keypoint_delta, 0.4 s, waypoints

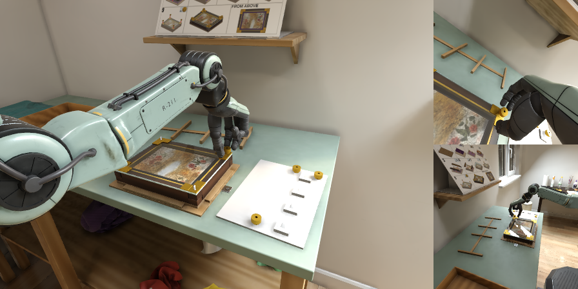R 14 337 632, 1 100 0, 53 0 85, 32, tips 20 30 148, 31 81 150, 8 81 150, -13 48 80. Base. Camera 411, -2 46 89, 100 3 0

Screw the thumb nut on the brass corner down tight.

R504500500522500496474500503t500502500i500500500m500499500r500500500 B500500500
